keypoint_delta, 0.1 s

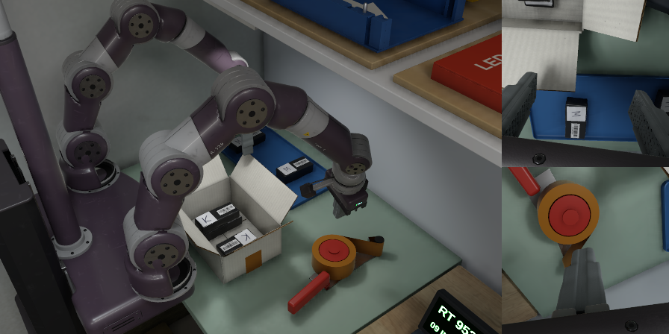R 169 826 870, -1 95 30, -44 -27 86, 0. L -65 825 1160, 2 100 1, -44 0 90, 94. Base. Camera 1027, -3 62 78, 100 4 0

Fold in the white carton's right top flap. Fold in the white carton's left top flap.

R497498497500500501500500501 L496498497501500501501500501 B464493520
